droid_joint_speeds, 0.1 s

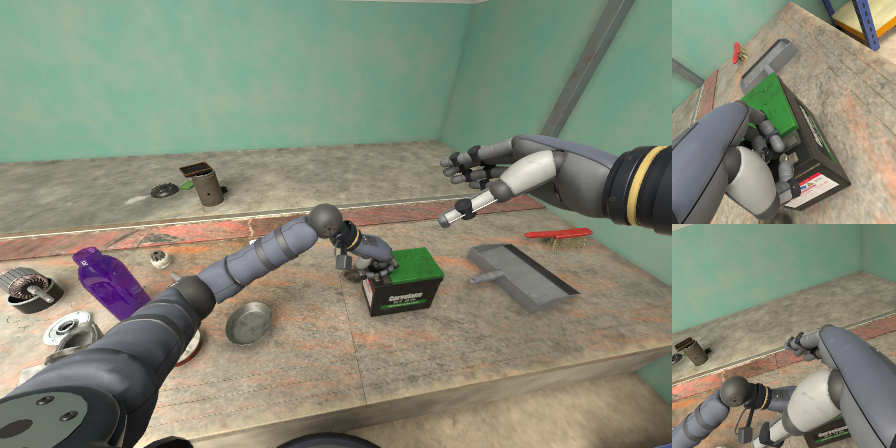R joints 76 36 -32 133 -113 85 -79, 423 -24 799, 9 82 -57, 99 -2 13, 96, tips 15 -12 123, 21 106 124, 4 106 125, -13 107 122, -28 104 102. L joints 50 33 -47 103 68 -70 -11, 537 54 471, 5 -11 -99, -46 88 -12, 4, tips 19 -34 105, 18 -61 107, 7 -44 74, -10 -40 67, -21 -40 60. Torso joints 214. Camera 132 28 939, 75 26 -61, 32 -95 0

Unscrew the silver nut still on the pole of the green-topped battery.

[0.00, 0.00, 0.00, 0.00, 0.00, 0.00, 0.00, 0.00, 0.000, 0.000, 0.000, 0.000, 0.000, 0.000, 0.000, 0.000, 0.000, 0.000, 0.000, 0.000, 0.000, 0.000, 0.000, 0.00, 0.00, 0.00, 0.00, 0.00, 0.00, 0.00, 0.94, 0.000, 0.000, 0.000, 0.000, 0.000, 0.000, 0.000, 0.013, 0.007, 0.000, 0.000, -0.011, 0.000, 0.000, 0.000, 0.000]
